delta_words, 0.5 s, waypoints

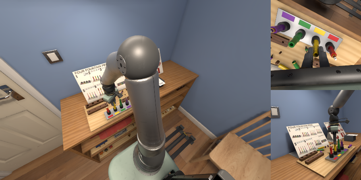R -167 566 410, 0 100 0, -46 0 -89, 13. Base. Camera 689, 0 71 70, 100 0 0

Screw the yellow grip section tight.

R right 0 cw 1 open 13 B500500500
